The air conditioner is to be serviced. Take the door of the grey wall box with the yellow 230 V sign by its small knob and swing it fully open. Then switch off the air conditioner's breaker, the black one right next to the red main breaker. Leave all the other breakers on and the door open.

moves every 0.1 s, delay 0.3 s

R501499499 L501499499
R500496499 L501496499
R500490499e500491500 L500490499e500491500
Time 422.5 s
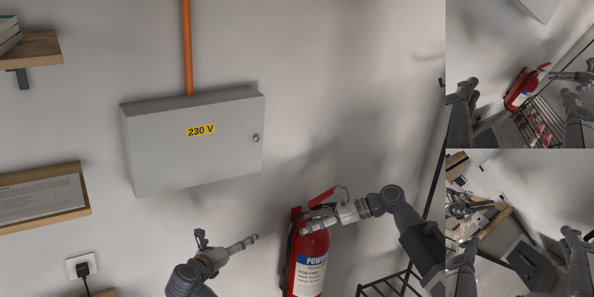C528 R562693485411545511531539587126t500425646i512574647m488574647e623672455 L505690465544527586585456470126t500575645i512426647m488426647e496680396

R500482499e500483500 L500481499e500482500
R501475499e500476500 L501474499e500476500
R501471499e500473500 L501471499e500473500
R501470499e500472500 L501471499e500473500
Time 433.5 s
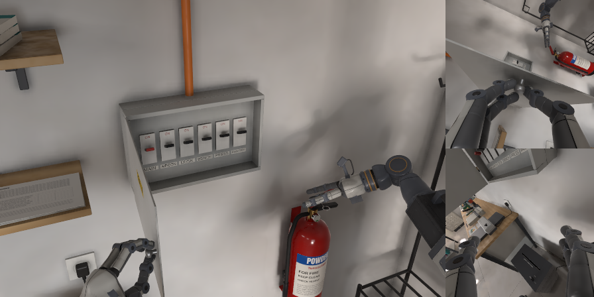C528 R562670485411545511531540587126t500425646i512574647m488574647e623650455 L461634392543500590529595486006t500513645i512487646m488492645e459642335

L462498493500497500500i500505498
L462498495500497500500
L465498497500497500500t500490496m500501500
L468498498500497500500t500489495i500505498
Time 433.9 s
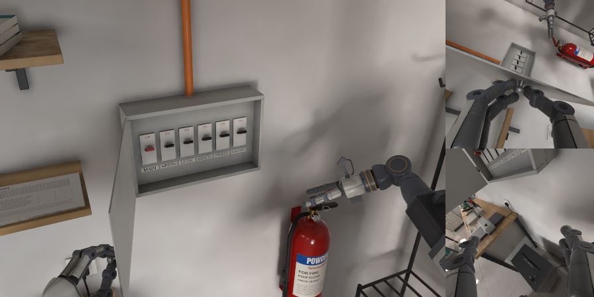C528 R562670485411545511531539587126t500425646i512574647m488574647e623650455 L445634389539500592530595488006t500513645i512488646m488492644e445642332

L473498499t500488495i500506498m500502500
L478498499t500489495
L485497499500499500500
L490497499t500491496
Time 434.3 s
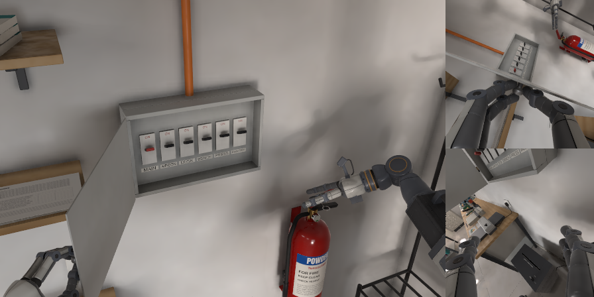C528 R562670485411545511531539587126t500425646i512574647m488574647e623650455 L431634390536500593531595489005t500512645i512488646m488492644e433641331

Li500505499m500501500
Lt500492497i500504498m500499500
L499498498t500492497
Lt500493497i500503498
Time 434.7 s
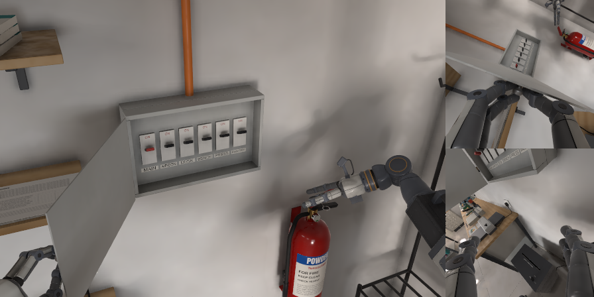C528 R562670485411545511531540587126t500425646i512574647m488574647e623650455 L427634390536500593531594489004t500512645i512489646m488493644e429641332

Lt500493497i500502499m500498501
Lt500497498i500499500m500495501
L498498499t500505499i500494500m500490502
Lt500509500i500490501m500488502
Lt500509500i500490501m500490501
hold
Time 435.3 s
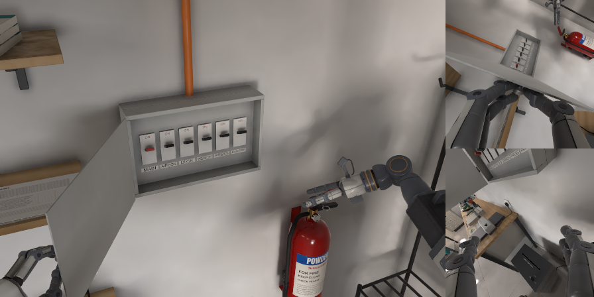C528 R562670485411545511531539587126t500425646i512574647m488574647e623650455 L426633390535499594531595489010t500515646i512487646m488488645e429641331

L502499500i500497500
hold
hold
L502498500
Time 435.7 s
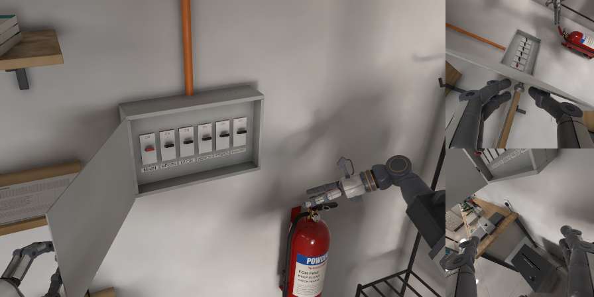C528 R562670485411545511531539587126t500425646i512574647m488574647e623650455 L426633390535500594531594489029t500524646i512478647m488478646e428641331

L503498500t500499500i500501500
hold
L502499500
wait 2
L497498494500498500500
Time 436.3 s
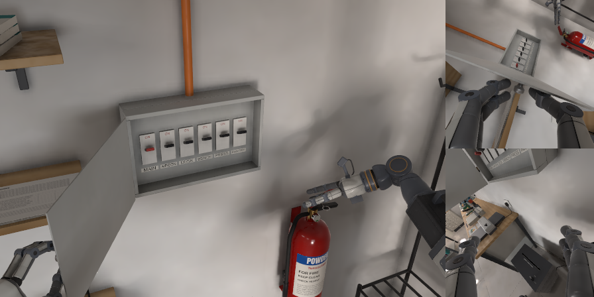C528 R562670485411545511531539587126t500425646i512574647m488574647e623650455 L426633390535500594531594489028t500523646i512478646m488478646e429641332

L492498487500496501500
L488498476499493501500
L489498468499490502500t500496500i500504500m500504500
L502496462498486504500t500495500i500505500
L518494463497483506500t500495500i500505500m500504500
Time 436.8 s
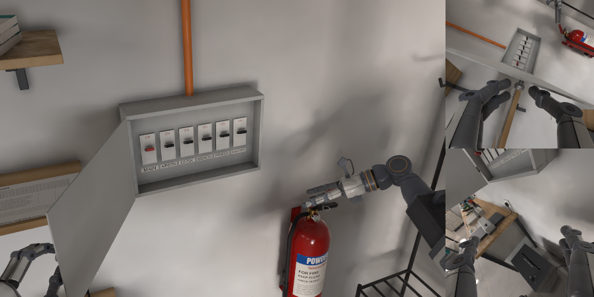C528 R562670485411545511531539587126t500425646i512574647m488574647e623650455 L424633387532500595531595490027t500523646i512478646m488478646e429641327

L536491475496483507500t500495500i500505500m500505500
L547490492494484507500t500495500i500505500
L550491511493485506500t500495500i500505500m500505500
L548491525492487505500t500495500i500505500m500505500
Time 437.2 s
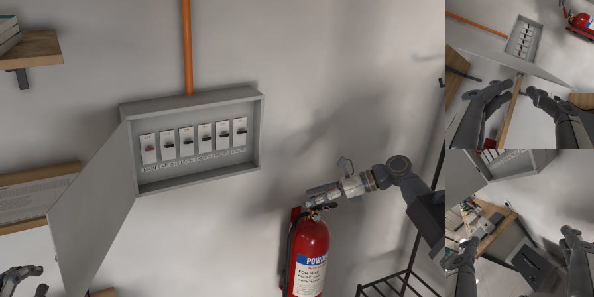C528 R562670485411545511531539587126t500425646i512574647m488574647e623650455 L425632372511504599527596493018t500518646i512483647m488482646e446637313

L543491536492490504500t500495500i500505500m500505500
L538491542493492503500t500495500i500505500m500505500
L533492546493493502500t500495500i500505500m500505500
L530493549493494502500t500496500i500505500m500505500
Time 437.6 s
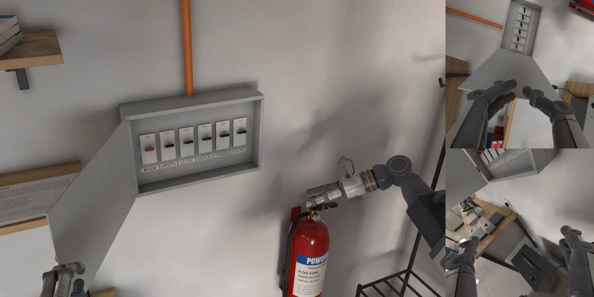C528 R562670485411545511531539587126t500425646i512574647m488574647e623650455 L444629378490514598520597488006t500512646i512489647m488488646e475631321

L526493551493494502500m500505500
L523494552494495501500t500493497i500505498m500505498
L521494552494495501500t500484492i500512494m500511495
L518494553494495501500t500479488i500516491m500515492
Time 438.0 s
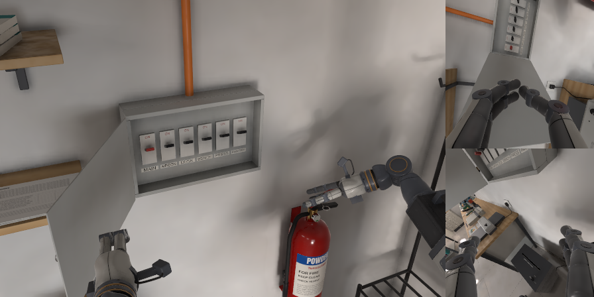C528 R562670485411545511531539587126t500425646i512574647m488574647e623650455 L458627397480524595519596480000t500506646i512494647m488493647e492626339

L516494554494496501500t500484491i500514493m500512494
L515495554493496500500t500492496i500508497m500506497
L513495555493496500500t500498498i500503499m500502499
L511494555494496500500t500502500i500499500m500498500
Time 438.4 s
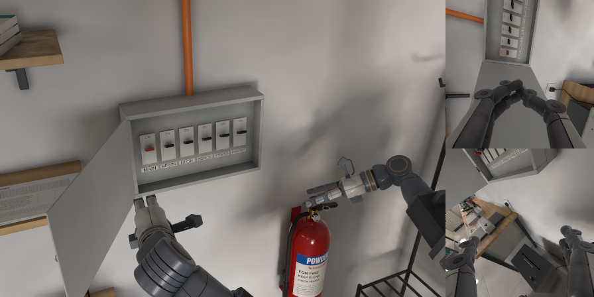C528 R562670485411545511531539587126t500425646i512574647m488574647e623650455 L466625419473532591519594473000t500501644i512497645m488497645e501621358

L509495555494496500500i500500499m500499500
L508495555493496500500i500501500
L506495556493497500500
L504496556492497499500
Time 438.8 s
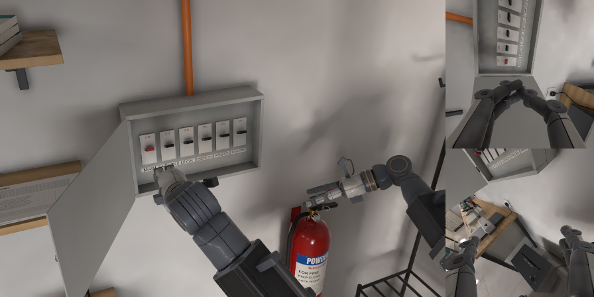C528 R562670485411545511531539587126t500425646i512574647m488574647e623650455 L471624442467540586521591465000t500504644i512496646m488495646e506614380

L502497552492496499500m500501500
L500496545493496499500
L499496534495497499500
L499498523496498499500
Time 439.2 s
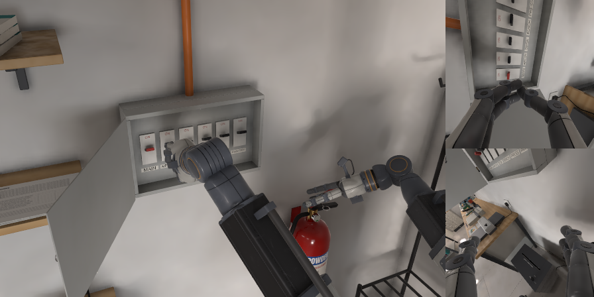C528 R562670485411545511531539587126t500425646i512574647m488574647e623650455 L473623465464550579524587456000t500504644i512496646m488495646e508607404

L500499511
hold
Lm500501500
hold
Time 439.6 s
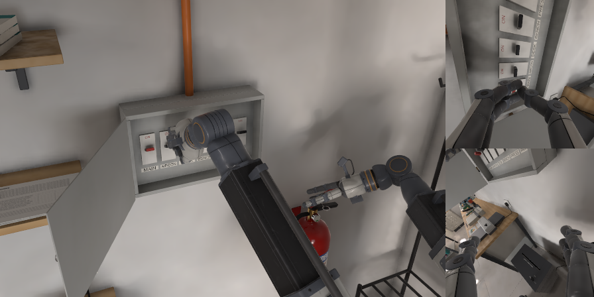C528 R562670485411545511531539587126t500425646i512574647m488574647e623650455 L472622478461556573527583450000t500504644i512496646m488495646e507603417

hold
hold
L499498498
hold
L499498498
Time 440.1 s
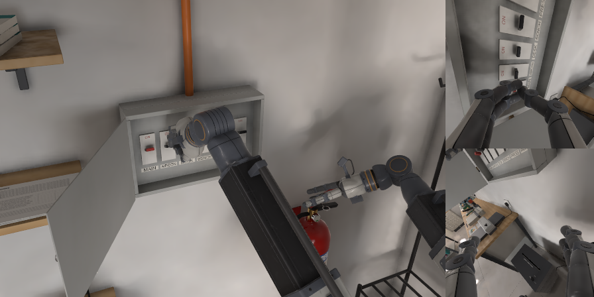C528 R562670485411545511531540587126t500425646i512574647m488574647e623650455 L472622478461556573527583451000t500504644i512496646m488495646e507603417

hold
hold
hold
L497501511
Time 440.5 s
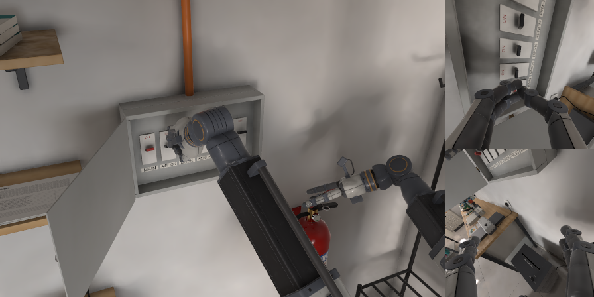C528 R562670485411545511531539587126t500425646i512574647m488574647e623650455 L472622478461556573527583451000t500504644i512496646m488495646e507603416

L492504523
L489505529
L489504527
L491503521i500501499
L494503514
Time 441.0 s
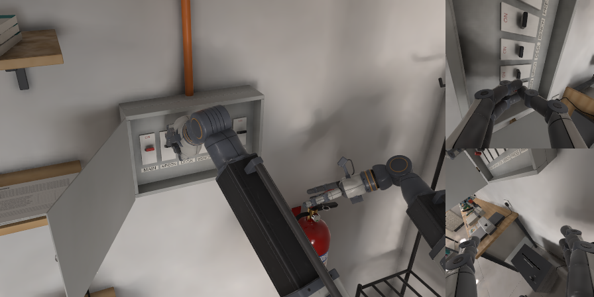C528 R562670485411545511531539587126t500425646i512574647m488574647e623650455 L470623484461556573527583450000t500504644i512496646m488495646e504604424

L497505507t500498500
L500507502
L501509500t500499500
L500510500t500491495i500509496m500509496
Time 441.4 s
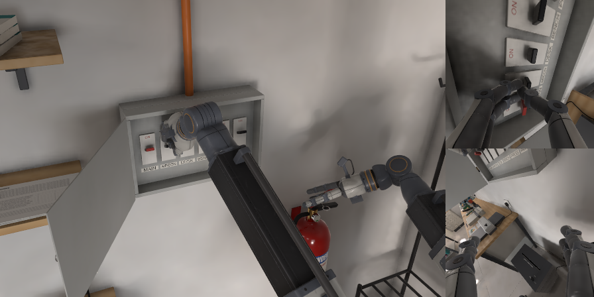C528 R562670485411545511531539587126t500425646i512574647m488574647e623650455 L466625493461556573527583451000t500504644i512496646m488495646e501605430

L500508500t500488493i500512495m500511495
L500504498t500494496i500506497m500506497
L501501498t500501500i500499500m500499500
hold
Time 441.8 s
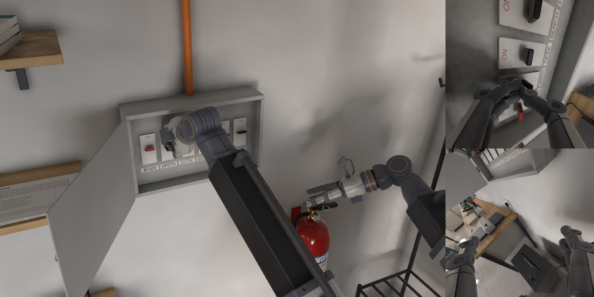C528 R562670485411545511531540587126t500425646i512574647m488574647e623650455 L466629493461556573527583451000t500502644i512497646m488496646e501609430

Lt500501500
Li500501500
L501499498
L504497492
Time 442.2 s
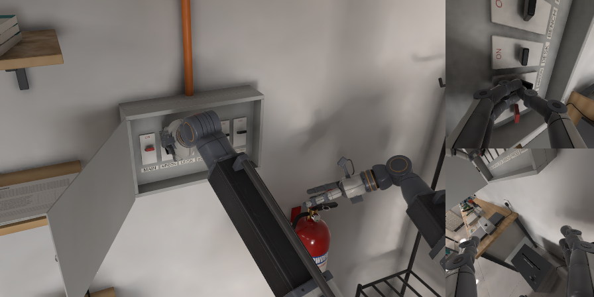C528 R562670485411545511531539587126t500425646i512574647m488574647e623650455 L466630493461556573527583451000t500503643i512495646m488495646e501609430

L507494483t500497499i500504499m500504499
L513491470t500506500i500495500m500495500
L518490460t500523503i500478502m500482502
L521490452t500532502i500471501m500475501
L521492451t500529501i500475501m500473501
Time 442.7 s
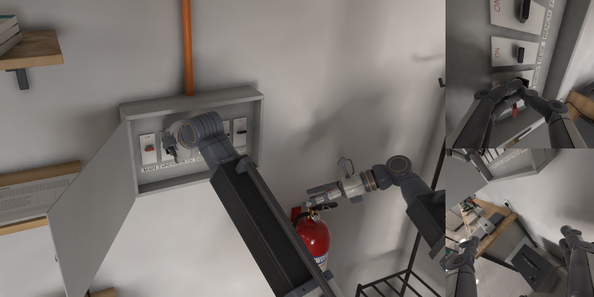C528 R562670485411545511531540587126t500425646i512574647m488574647e623650455 L469629487461556573526583451000t500504643i512496646m488495646e504608424

L519495456i500483499
L515497466t500507499m500490499
L508498481
hold
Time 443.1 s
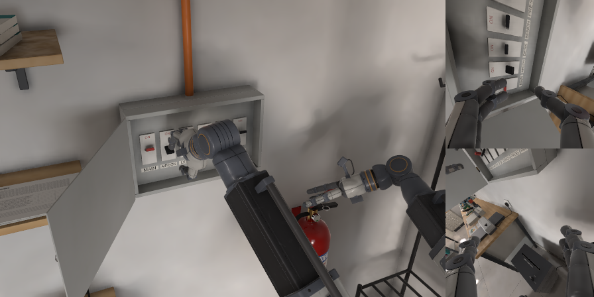C528 R562670485411545511531540587126t500425646i512574647m488574647e623650455 L477626468461556573526583451053t500537646i512467648m488467647e512608407

Lt500499500i500500499m500499500
Li500501500
hold
hold
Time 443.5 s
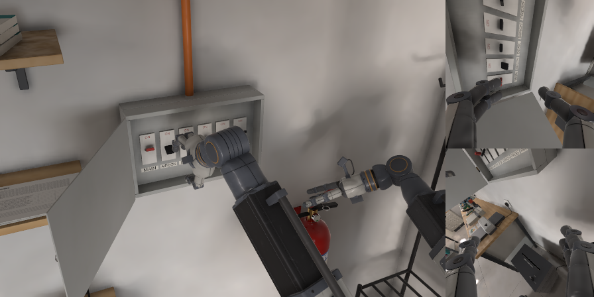C528 R562670485411545511531540587126t500425646i512574647m488574647e623650455 L478626463461556573526583451059t500539645i512463647m488463646e514608402

hold
hold
hold
hold
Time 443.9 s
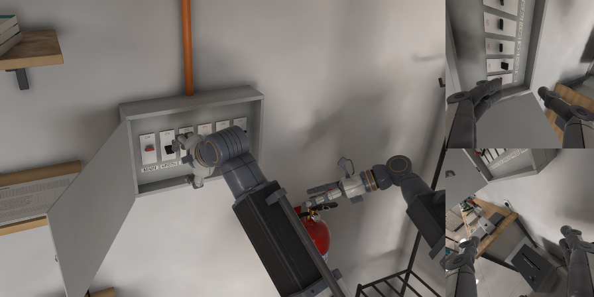C528 R562670485411545511531539587126t500425646i512574647m488574647e623650455 L478626463461556573527583451058t500538645i512463647m488463647e514608403

hold
hold
hold
hold
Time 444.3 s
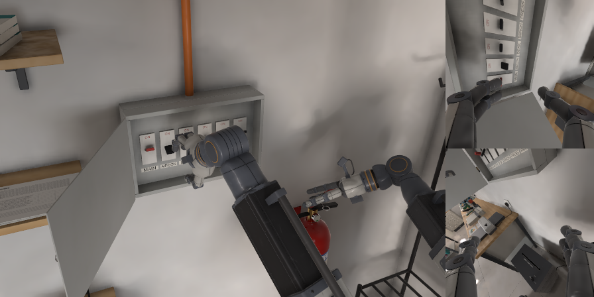C528 R562670485411545511531539587126t500425646i512574647m488574647e623650455 L478626463461556573527583451058t500538645i512463647m488463647e513608403

done
